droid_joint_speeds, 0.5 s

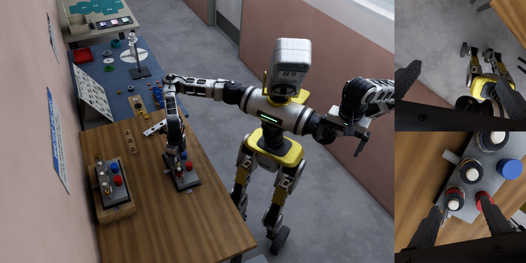R joints 89 72 -92 118 -91 88 -56, 376 -307 1001, 1 0 -100, -98 -20 -1, 58. L joints 9 143 26 92 -30 112 -156, 274 297 1380, 0 0 -100, 0 -100 0, 110. Torso joints 469. Base. Camera 1062 353 2097, -56 -44 -70, -59 80 -3

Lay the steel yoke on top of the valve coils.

[-0.10, 0.74, 0.02, 0.17, -0.04, -0.07, 0.52, 0.47, 0.00, 0.00, 0.00, 0.00, 0.00, 0.00, 0.00, 0.00, 0.000, 0.000, 0.000, 0.000]
